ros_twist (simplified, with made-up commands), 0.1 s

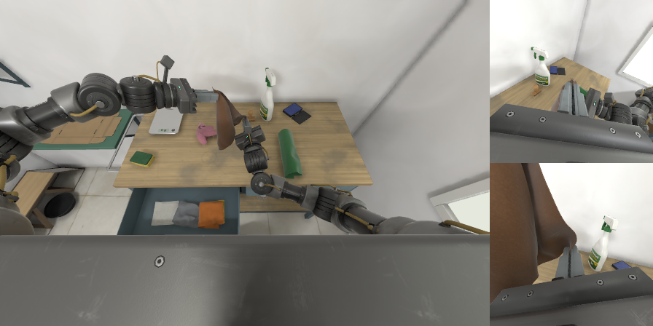R 626 -4 1068, 99 17 -5, 17 -90 40, 2. L 582 101 1229, 44 -84 -32, -89 -45 -2, 2. Base. Head 0 59. Camera 118 1 1571, 52 0 -86, 0 -100 0

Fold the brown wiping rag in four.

right_twist: {linear: {x: -0.024, y: -0.005, z: 0.006}, angular: {x: -0.17, y: 0.07, z: 0.10}}
right_gripper: {position: 0.000}
left_twist: {linear: {x: -0.014, y: 0.013, z: -0.012}, angular: {x: 0.22, y: 0.04, z: -0.65}}
left_gripper: {position: 0.000}
cmd_vel: {linear: {x: 0.000, y: 0.000}, angular: {z: 0.00}}
head: {pan: 0.00, tilt: 0.00}
